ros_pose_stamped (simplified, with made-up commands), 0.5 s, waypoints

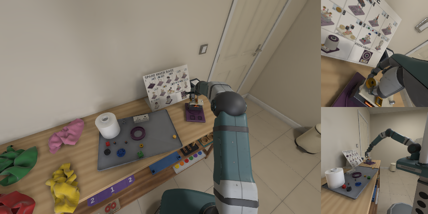R 777 102 130, 2 1 -100, 99 10 2, 4, tips 6 34 124, 24 62 126, 6 44 70. Base. Camera 19 190 780, 69 15 -71, 21 -98 0
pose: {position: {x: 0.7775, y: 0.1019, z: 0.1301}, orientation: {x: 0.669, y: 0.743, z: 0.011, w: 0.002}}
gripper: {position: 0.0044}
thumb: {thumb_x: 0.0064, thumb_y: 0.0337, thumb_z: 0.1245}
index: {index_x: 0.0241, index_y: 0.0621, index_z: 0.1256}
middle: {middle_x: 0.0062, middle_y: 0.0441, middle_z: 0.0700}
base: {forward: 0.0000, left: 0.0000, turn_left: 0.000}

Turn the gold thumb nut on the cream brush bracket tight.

pose: {position: {x: 0.7772, y: 0.1017, z: 0.1302}, orientation: {x: 0.669, y: 0.743, z: 0.011, w: 0.001}}
gripper: {position: 0.0000}
thumb: {thumb_x: 0.0165, thumb_y: 0.0312, thumb_z: 0.1245}
index: {index_x: 0.0145, index_y: 0.0645, index_z: 0.1258}
middle: {middle_x: 0.0062, middle_y: 0.0441, middle_z: 0.0710}
